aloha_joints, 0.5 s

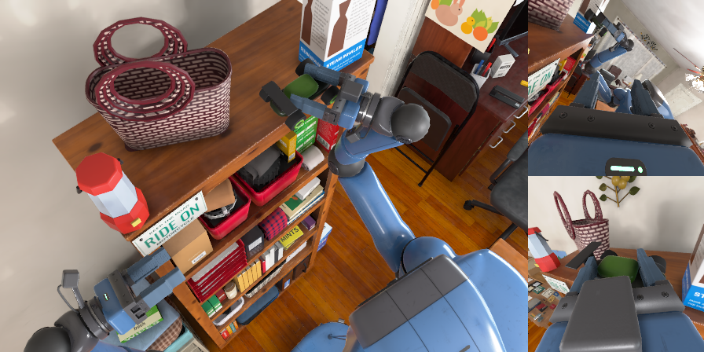R joints 8 110 99 34 -111 12, 490 -153 1961, 91 40 6, 40 -91 6, 73. L joints 39 101 70 134 -97 -159, 400 272 1904, -8 -100 0, -88 7 46, 57. Torso joints 830. Camera 115 292 2627, 36 -32 -87, -68 -73 -2
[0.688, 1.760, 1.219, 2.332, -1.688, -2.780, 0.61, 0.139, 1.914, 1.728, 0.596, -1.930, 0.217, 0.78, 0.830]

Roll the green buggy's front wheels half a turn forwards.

[0.691, 1.759, 1.216, 2.335, -1.690, -2.783, 0.61, 0.176, 1.991, 1.659, 1.012, -1.846, 0.309, 0.68, 0.830]
